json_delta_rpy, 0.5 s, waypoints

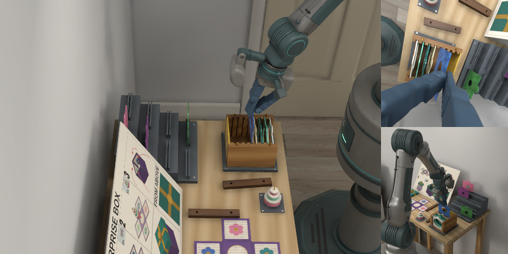R 472 160 978, 26 1 -97, 96 7 26, 1. Camera 576 1346 2122, 3 -69 -72, -100 -7 2

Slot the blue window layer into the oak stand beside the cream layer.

{"arm": {"position": {"x": 0.2, "y": -0.2, "z": -46.4}, "rotation": {"roll": -0.6, "pitch": 7.9, "yaw": -0.1}, "grip": 0.00}}
